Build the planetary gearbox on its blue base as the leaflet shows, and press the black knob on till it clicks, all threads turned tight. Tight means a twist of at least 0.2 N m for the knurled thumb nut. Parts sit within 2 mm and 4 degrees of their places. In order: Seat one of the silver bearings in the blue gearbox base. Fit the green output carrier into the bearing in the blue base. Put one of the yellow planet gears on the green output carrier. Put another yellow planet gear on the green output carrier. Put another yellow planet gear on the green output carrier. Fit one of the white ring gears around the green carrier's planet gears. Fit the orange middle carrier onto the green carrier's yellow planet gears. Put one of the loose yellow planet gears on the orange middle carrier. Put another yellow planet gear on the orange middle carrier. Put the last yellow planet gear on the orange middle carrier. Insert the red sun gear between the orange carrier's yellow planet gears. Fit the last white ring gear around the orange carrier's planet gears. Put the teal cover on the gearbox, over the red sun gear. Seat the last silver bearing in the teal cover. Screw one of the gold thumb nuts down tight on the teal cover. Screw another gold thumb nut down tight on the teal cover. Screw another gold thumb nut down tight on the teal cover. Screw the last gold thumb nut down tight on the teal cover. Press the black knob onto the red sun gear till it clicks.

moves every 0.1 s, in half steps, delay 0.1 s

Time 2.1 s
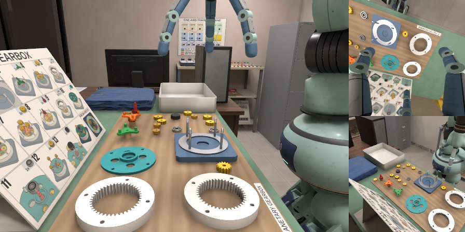C518 R512499356500600500480500402142t500418647i571541647m429541647e581414403

hold
hold
R505498516t500505500i495497500m505497500
R508500531500502500500t500512500i490494500m510494500
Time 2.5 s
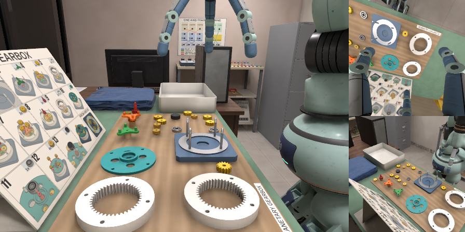C518 R512499356500600500480500402142t500418647i571541647m429541647e581414403

R513506541500504500500i490494500m510494500
R513514543500504500500t500510499i491495499m509495499
R513520543500504500500t500506500i491495500m509495500
R513522543t500505500i490495500m510495500
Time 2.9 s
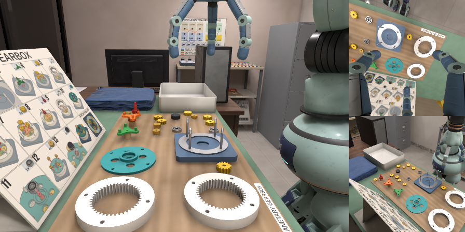C518 R514501365500600500478500402120t500432647i558534647m442534647e585413407

R512522542500504500500t500505500i490494500m510494500
R512524542500504500500t500507500i490494500m510494500
R513524541500504500500t500508500i490494500m510494500
R513524541502504501500t500508500i490494500m510494500
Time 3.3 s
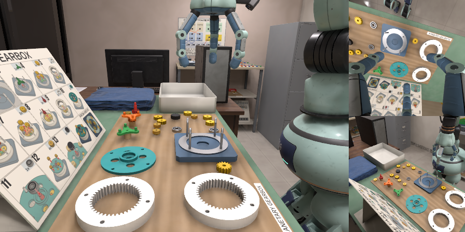C518 R517506374500600499475499403097t500439647i547527647m453527647e589412410

R513524541503506499500t500508500i490494500m510494500
R512524542501506498500t500508500i490494500m510494500
R513524541500504500500t500509500i489494500m511494500
R513526541500504500500t500510500i489494500m511494500
